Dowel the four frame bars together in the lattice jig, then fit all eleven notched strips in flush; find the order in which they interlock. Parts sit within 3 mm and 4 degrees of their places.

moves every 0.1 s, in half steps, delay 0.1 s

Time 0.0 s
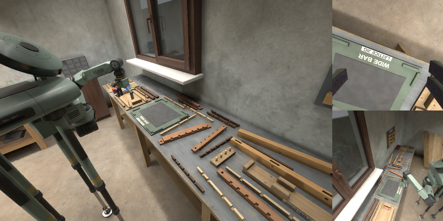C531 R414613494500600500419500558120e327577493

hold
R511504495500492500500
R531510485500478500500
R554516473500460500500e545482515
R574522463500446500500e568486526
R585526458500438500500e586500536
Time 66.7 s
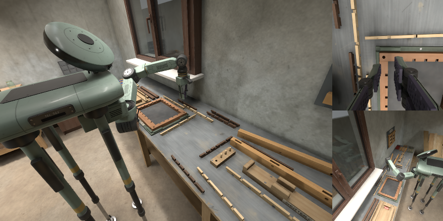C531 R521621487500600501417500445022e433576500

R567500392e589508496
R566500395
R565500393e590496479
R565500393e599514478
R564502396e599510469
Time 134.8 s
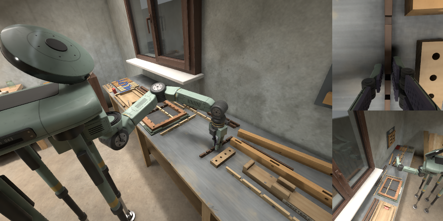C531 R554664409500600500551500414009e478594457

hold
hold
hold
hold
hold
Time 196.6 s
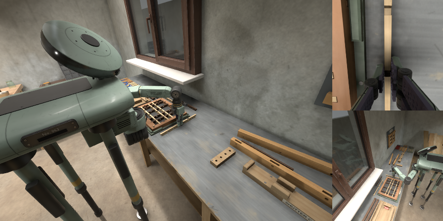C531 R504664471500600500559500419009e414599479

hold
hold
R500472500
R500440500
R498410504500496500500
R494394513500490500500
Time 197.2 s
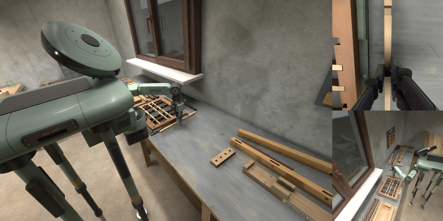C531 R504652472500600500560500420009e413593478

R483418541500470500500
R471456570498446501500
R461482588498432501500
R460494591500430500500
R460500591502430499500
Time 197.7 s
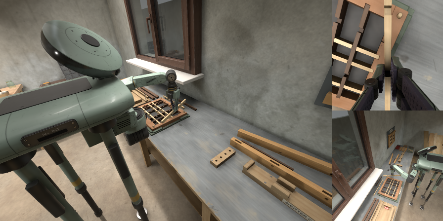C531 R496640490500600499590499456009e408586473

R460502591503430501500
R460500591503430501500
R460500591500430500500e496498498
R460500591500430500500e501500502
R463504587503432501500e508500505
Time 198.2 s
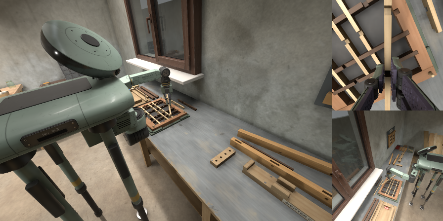C531 R485640514501600499598499520009e406585471

R466524581503438501500
R472548565502450499500
R483556541500470500500
R496548512501490502500
R502530499
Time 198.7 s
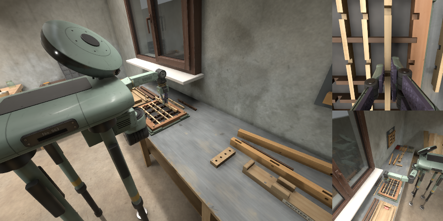C531 R479651528500600500583500556009e407589474

R502512499
hold
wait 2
R502502499
R500504500
R500508500
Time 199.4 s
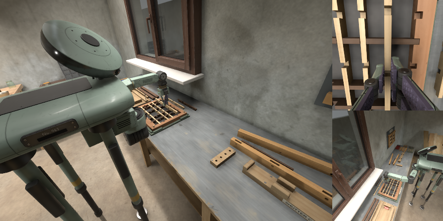C531 R479653528500600500583500555009e407590474

R500510500
R500512500
R500512500
R500512500
R500512500
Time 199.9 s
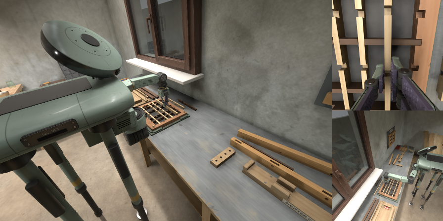C531 R479655528500600500583500555009e407591474

R501508502
R504504502
hold
R498502501
R494502499
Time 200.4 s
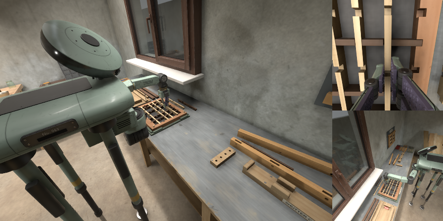C531 R480657529500600500583500555009e407592475

R493502497
R496502498
R501502497500500500500
R502504499
hold
R501508502
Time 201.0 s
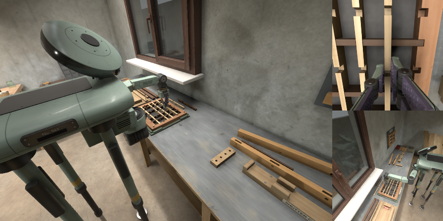C531 R479657528501600500583499555009e406592474

R501512502
R500516500
R500514500
R500512500
R500512500
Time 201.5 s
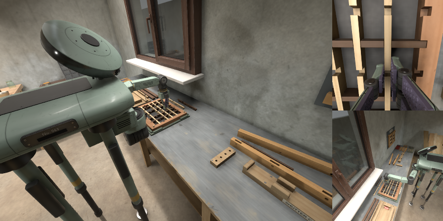C531 R479660528500600501583499555009e406593475

R502516499
R502522499
hold
hold
R500512500500500500510
R500504500500500500509
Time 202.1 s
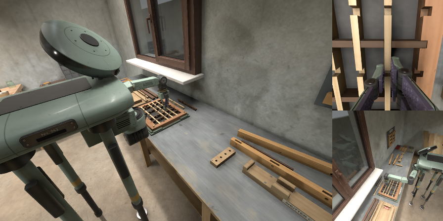C531 R479660528501600501583499555009e406593475

R500500500
hold
hold
hold
hold
hold
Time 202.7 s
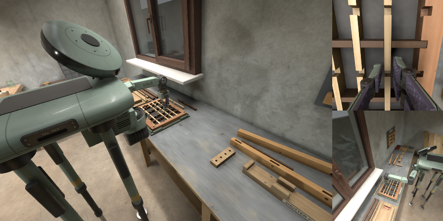C531 R479660528501600501583499555018e406593474

R500474500
R502448499500502500503
R510422496500514500500
R518416496500528500500
R526444489500546500500
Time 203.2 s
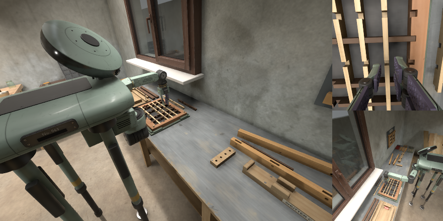C531 R481646528501600501589499546021e408587473

R526478481500560500500
R516500473498566501500
R507500465498568501500
R499500461501566502500
R498500459500566500500
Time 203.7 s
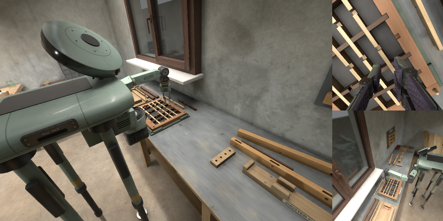C531 R485643520500600501599500488021e407588473

R503500463498566501500
R509500469498566501500
R512500471500566500500
R514500470500568500500
R517498470500568500500
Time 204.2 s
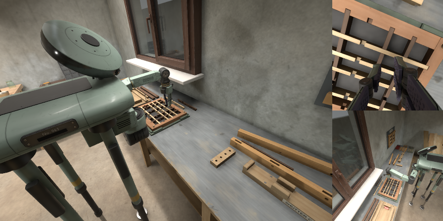C531 R487642511500600501573500431021e405591473

R519500474500566500500
R519500474500568500500
R518500472498566501500
R518498472499566503500
R523498476499568506500
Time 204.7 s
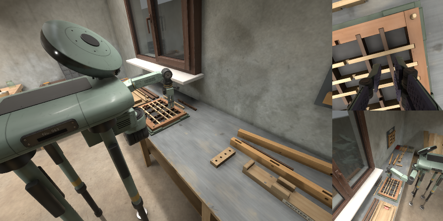C531 R492642504499600500519501402021e407594475

R535500488500564512500
R550500497501564516500
R558500502503564519500e583464519
R559498503506562520500e581460513
R558496502510564520500e575472510
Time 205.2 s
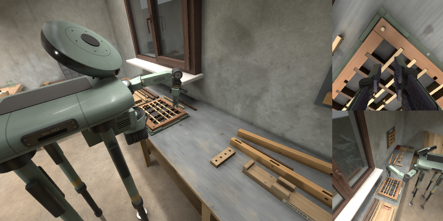C531 R505642502486599506460500408021e425589480

R559498503511562517500
R575500521511552514500
R594500540511542510500
R606500552509532506500
R602504557507524503500
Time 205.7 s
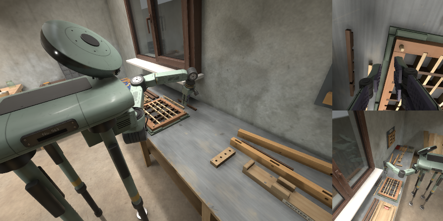C531 R527642510480595522424499435021e450587482

R584526556507520503500
R561548552507518503500
R529554539506512501500
R505548523
R495528510
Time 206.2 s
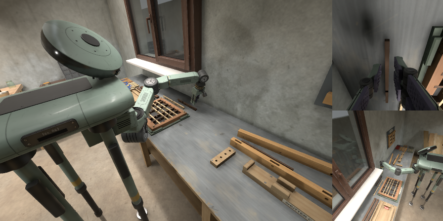C531 R540652521480594529416499446021e464594483

R497510502501500497500
hold
R498500501
R499502503
R496520505
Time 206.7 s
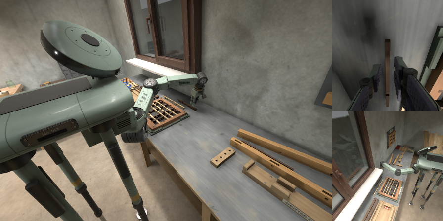C531 R540653521482594529416500446021e463594483

R494538509
R491544513
R491538513
R494530509
R496520505
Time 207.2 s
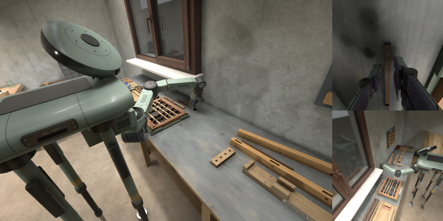C531 R538663524481594529416500446021e461599484

R498510504
hold
hold
R500498500500500500479
hold
hold
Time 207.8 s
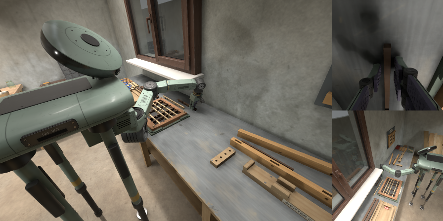C531 R537664524481594529416500446018e461600484

hold
hold
hold
hold
hold
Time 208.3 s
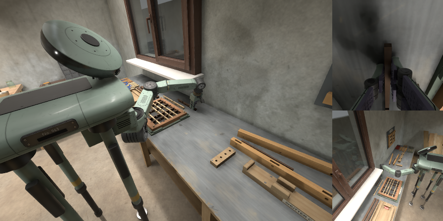C531 R537664524481594529416500446009e461600484

hold
hold
R510488482
R522476460
R541478430
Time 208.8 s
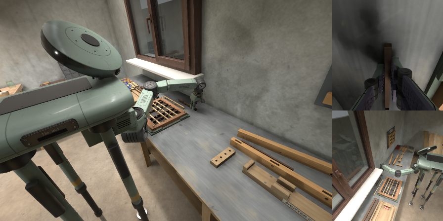C531 R540662520482594529416500446009e462598484

R553494408
R558502397
R557500398
R555500399e556506484
R552500406e553510483
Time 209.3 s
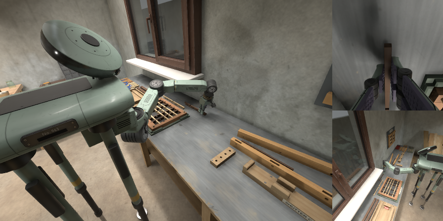C531 R554661494481594529416500446009e476597480

R541504427e544506484
R532508442
R519516467
R509520485500500500512
R502514496
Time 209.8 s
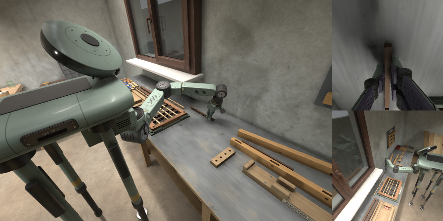C531 R562664481481594529416500445009e484599477

hold
hold
hold
hold
R486496523492500495500
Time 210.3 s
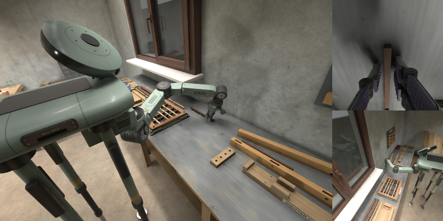C531 R562665481481594529416500446021e484599477

R470494547485500491500
R457492567480500487500
R455494571477500486500
R455498571479500485500
R458502564480500487500
